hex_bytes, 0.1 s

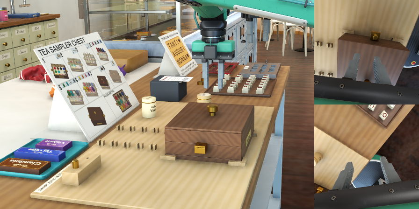R 340 220 1659, 0 100 0, 89 1 45, 55. L 147 298 1315, 0 100 0, 95 0 -32, 29. Base. Camera 451, -1 26 97, 100 3 0

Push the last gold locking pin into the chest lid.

8008008008008008007F66FA76A7FF800800800BD7800800800
